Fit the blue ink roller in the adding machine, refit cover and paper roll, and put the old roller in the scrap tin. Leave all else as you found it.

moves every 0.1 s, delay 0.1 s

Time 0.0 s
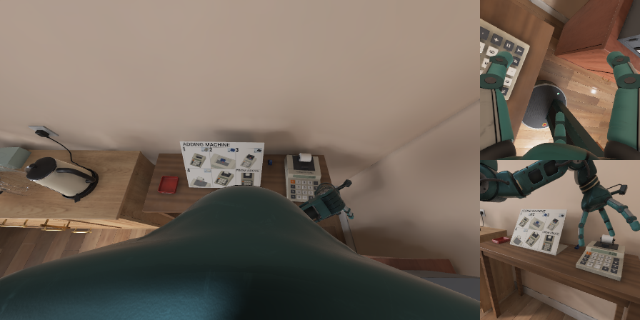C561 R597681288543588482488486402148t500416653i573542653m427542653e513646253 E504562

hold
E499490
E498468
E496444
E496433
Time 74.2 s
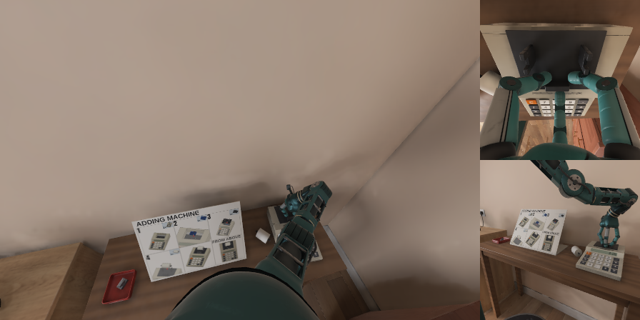C544 R565694345502600494594496466022t500480650i516509650m483510650e539625292 E503545

Rm495503502
Rm494503502
Rt500492502i506503501m495503501
Rt500491501
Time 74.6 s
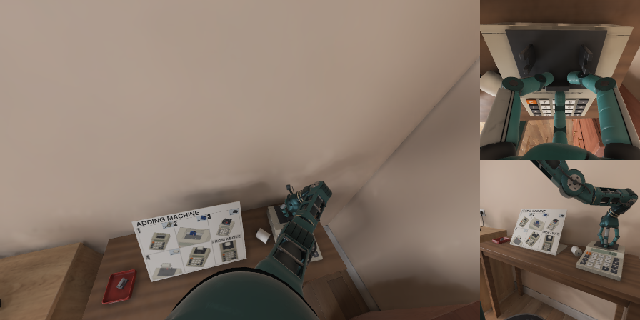C544 R565694345502600494594496466030t500479652i520511652m479512652e539625292 E503545

Rt500491501i505503500
Rt500493501
hold
Ri500500501
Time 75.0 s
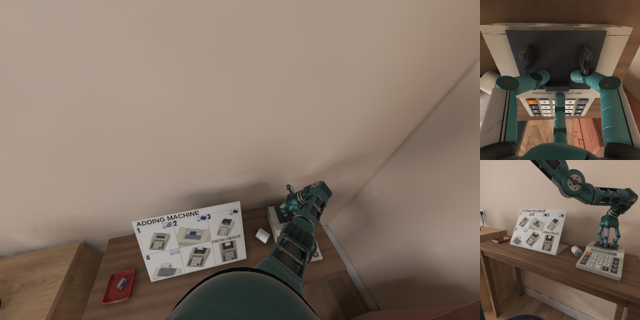C544 R565694345502600494594496466040t500472652i525514652m476514653e539625292 E503545

Rt500501500i495497499m505497498
Rt500508498i488493496m512493495
Rt500514495i482490491m518490491
R500497500t500499501i504502501m495503502
R500490501m491505503
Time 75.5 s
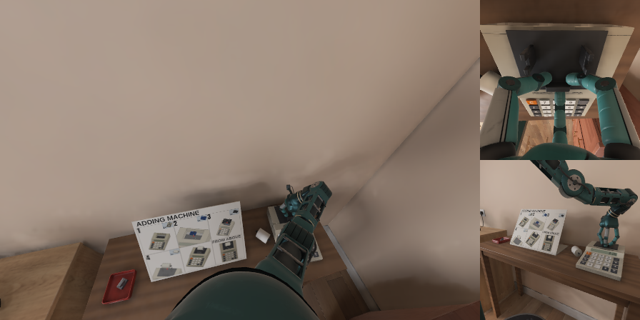C544 R565694345502600493594496466021t500479650i514508648m484509650e539625291 E503545

R498485501502501499500t500488503i516509505m486508503
R494484497504502498500t500488501i513507502m488507501
R490487494507504496500t500485500i513508500m488507500
R487492491511505495500t500484500i514508500m487508500
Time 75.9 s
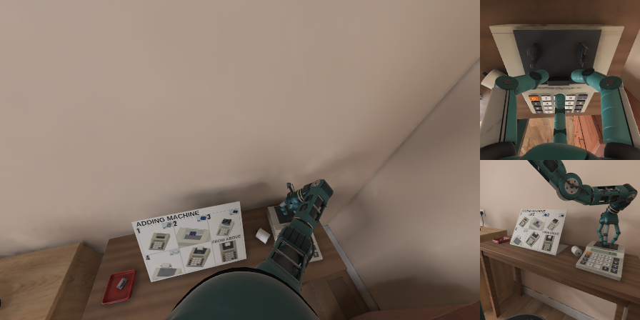C544 R564689344504600497593495465048t500469652i527516652m471516653e537629288 E503545

R484496489514506495500t500488500i511506500
R484498489516507495500
R484499489516507495500
R485499489515507496500
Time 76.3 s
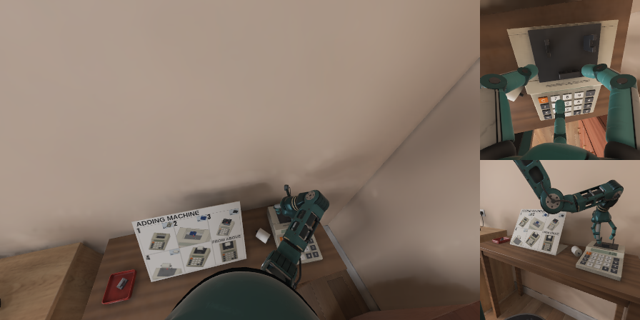C544 R558686341512598516590496456078t500452653i541524653m459524653e526642274 E503545

R483499489514509498500
R480500488513511501500
R477500486510513504500
R476500485506514506500
